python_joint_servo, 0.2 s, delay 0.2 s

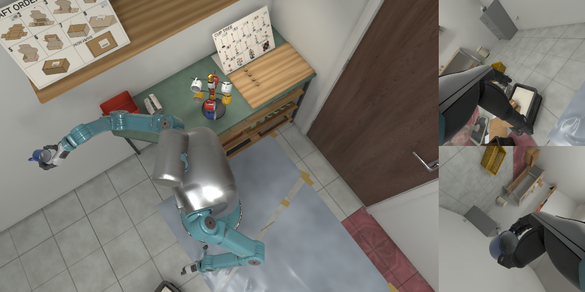R joints 68 36 -26 109 36 -82 -63, 610 -275 1331, 84 -48 -26, 43 88 -21, 51, tips 15 14 124, 24 81 125, 7 79 126. L joints -46 33 1 108 6 -21 27, 189 360 734, 0 0 -100, -100 0 0, 96, tips 15 12 123, 21 -106 124, 4 -106 125. Torso joints 390. Base. Camera -9 413 2586, -9 -35 -93, -94 33 -3
right.servo_j([1.192, 0.622, -0.452, 1.902, 0.621, -1.425, -1.091])
right.gripper.move(0.051)
right.move_thumb(0.015, 0.014, 0.124)
right.move_index(0.024, 0.081, 0.125)
right.move_middle(0.007, 0.079, 0.126)
left.servo_j([-0.803, 0.573, 0.011, 1.888, 0.112, -0.365, 0.467])
left.gripper.move(0.096)
left.move_thumb(0.015, 0.012, 0.123)
left.move_index(0.021, -0.106, 0.124)
left.move_middle(0.004, -0.106, 0.125)
torso.move(0.390)
base.move(0.000, 0.000, 0.000)

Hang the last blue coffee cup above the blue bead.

right.servo_j([0.841, 0.804, -0.361, 2.142, 0.300, -1.316, -0.882])
right.gripper.move(0.037)
right.move_thumb(0.015, 0.030, 0.122)
right.move_index(0.023, 0.072, 0.125)
right.move_middle(0.006, 0.071, 0.123)
